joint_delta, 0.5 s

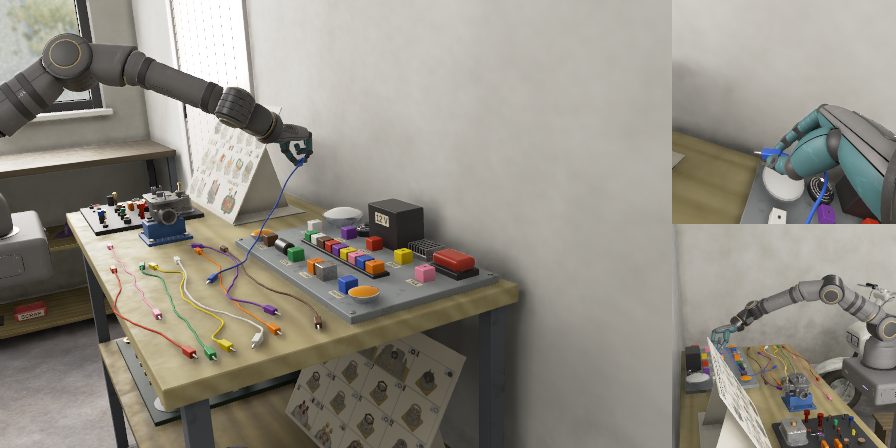R joints 1 50 -31 71 93 43 -58, 693 -95 165, 30 43 -85, 95 -20 23, 1, tips 13 30 104, 13 49 105, 6 38 54. Torso joints 578. Base. Camera 141 -1305 378, 45 86 -26, 88 -48 -6

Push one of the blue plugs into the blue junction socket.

R498498500503500499500499t501505499i500494498m500500500 B502375501
